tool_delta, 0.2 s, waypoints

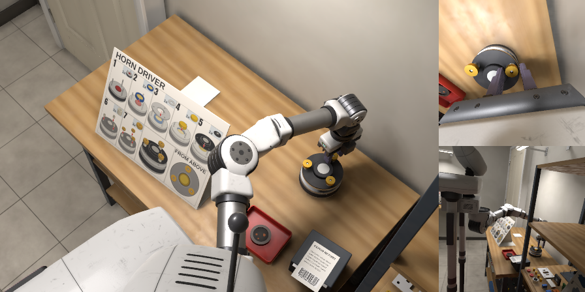R 305 1302 762, -1 100 1, 85 0 53, 34. Base. Camera 2195, -1 85 52, 100 1 0

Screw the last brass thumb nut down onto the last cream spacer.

R500500500500500439500 B500500500
